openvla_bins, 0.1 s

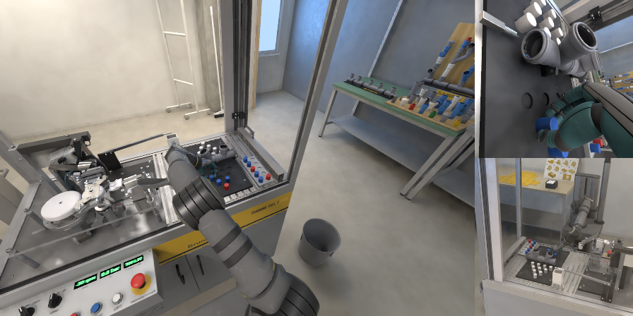R -114 85 830, 29 82 49, 50 -57 66, 17, tips 12 25 104, 18 55 105, 3 54 105. Base. Camera 619, 0 -76 -65

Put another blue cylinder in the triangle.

128 128 128 128 128 128 68 128 126 128 128 130 128 128 129 128 128 128 128
